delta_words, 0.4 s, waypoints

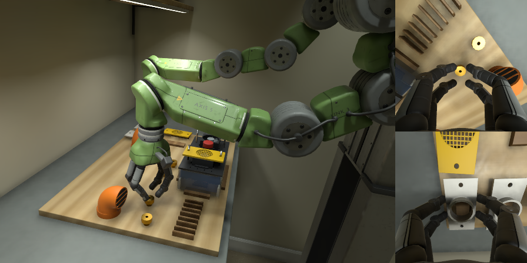R -161 437 1048, -1 100 -1, -20 -1 -98, 56, tips 18 -35 146, 18 36 147, -18 36 147, -18 -35 147. L -83 409 561, 0 100 0, -83 0 -56, 17, tips 18 17 146, 18 -16 146, -18 -16 147, -18 17 147. Base. Camera 473, 4 39 92, 100 -10 0

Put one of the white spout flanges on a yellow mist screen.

R up 3 close 18t500513497i500481496m500481496r500519496 L open 1t500500500i500500500m500500500r500500500 B500500500
